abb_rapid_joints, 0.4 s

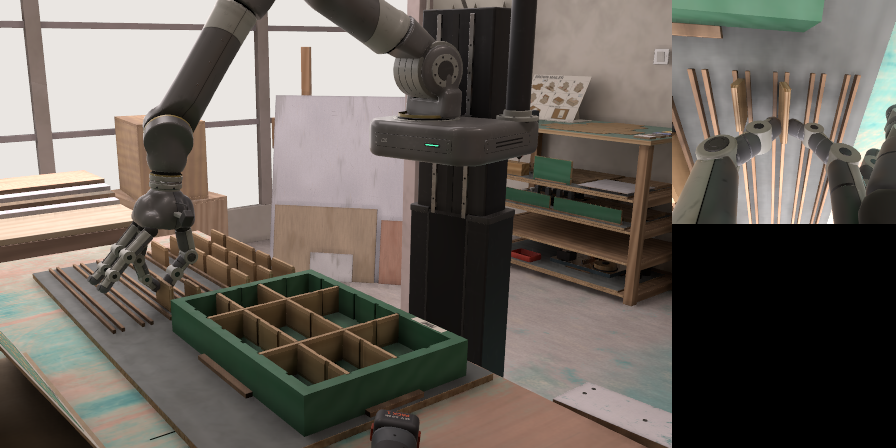R joints 18 52 -1 95 -4 31 -18, 639 -190 73, 11 -2 -99, 97 -20 11, 2, tips 0 -14 175, 30 118 163, 0 12 177, -30 116 164. Torso joints 866. Base. Camera 1335 906 502, -71 -66 -25, -68 73 0
MoveAbsJ [18.0,52.5,-0.8,94.7,-4.1,30.6,-17.9], vmax, fine, tool0;
g_MoveTo 2.0;
Set_thumb [0.0,-13.7,174.6];
Set_index [30.3,117.8,162.6];
Set_middle [0.0,11.6,177.1];
Set_ring [-30.3,116.0,164.5];
Set_torso [866.5];
Set_base [0.0,0.0,0.0];

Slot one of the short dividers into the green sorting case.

MoveAbsJ [15.5,44.8,-2.4,96.5,-5.7,37.9,-16.6], vmax, fine, tool0;
g_MoveTo 0.0;
Set_thumb [0.0,10.9,161.9];
Set_index [30.3,105.0,171.3];
Set_middle [0.0,-27.4,154.2];
Set_ring [-30.3,108.6,169.8];
